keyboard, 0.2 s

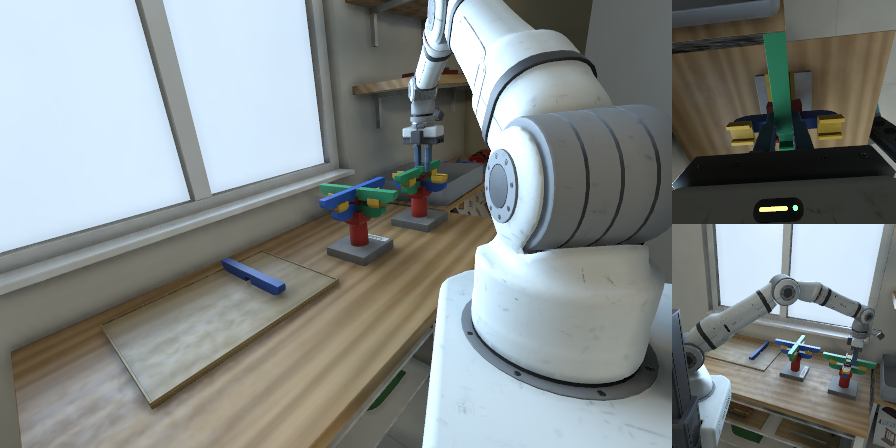R 247 200 964, -1 100 1, 73 1 -68, 19. Base. Camera 371, -4 35 94, 99 11 0

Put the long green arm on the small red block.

> z15
